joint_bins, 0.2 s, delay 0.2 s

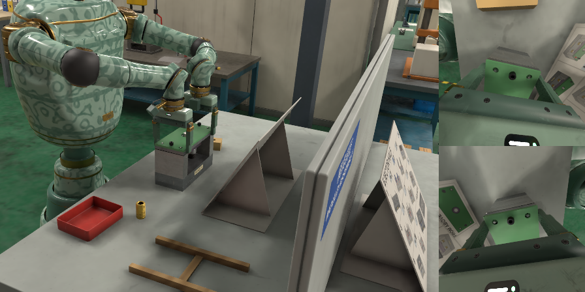R joints 97 26 -105 100 115 -91 12, 459 -95 140, 1 -1 -100, -100 2 -1, 100. L joints 79 24 -83 97 112 -113 17, 462 80 137, 0 0 -100, 100 -2 0, 100. Torso joints 364. Base. Camera 1040 -1167 687, -34 85 -41, 92 39 5

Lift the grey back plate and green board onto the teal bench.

129 128 128 129 129 127 129 185 129 128 128 129 129 128 129 185 128 128 128 128
